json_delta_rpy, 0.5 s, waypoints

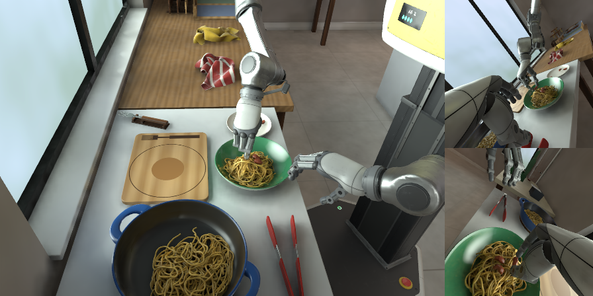R 459 -145 87, 1 1 -100, 64 77 1, 10, tips 15 32 135, 16 69 135, 7 47 72, -11 45 64. L 416 83 157, 18 -39 -90, -38 82 -43, 69, tips 12 -8 134, 25 -94 135, 6 -94 135, -12 -94 131. Base. Camera 816 466 705, -31 -69 -65, -92 40 2

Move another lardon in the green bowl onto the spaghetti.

{"right": {"position": {"x": -0.3, "y": -0.3, "z": -29.0}, "rotation": {"roll": -0.5, "pitch": 0.6, "yaw": 0.0}, "grip": 0.00, "thumb": {"thumb_x": 0.0, "thumb_y": 5.2, "thumb_z": -1.2}, "index": {"index_x": 0.5, "index_y": -4.5, "index_z": -1.0}, "middle": {"middle_x": -0.1, "middle_y": 0.2, "middle_z": 0.4}, "ring": {"ring_x": 0.0, "ring_y": 0.0, "ring_z": 0.2}}, "left": {"position": {"x": 0.0, "y": -0.2, "z": 0.0}, "thumb": {"thumb_x": -0.1, "thumb_y": -0.1, "thumb_z": 0.0}, "index": {"index_x": -0.2, "index_y": -0.5, "index_z": -0.3}, "middle": {"middle_x": 0.2, "middle_y": 0.0, "middle_z": 0.2}, "ring": {"ring_x": 0.3, "ring_y": 0.0, "ring_z": 0.1}}, "base": {"forward": 0.0, "left": 0.1, "turn_left": 0.0}}
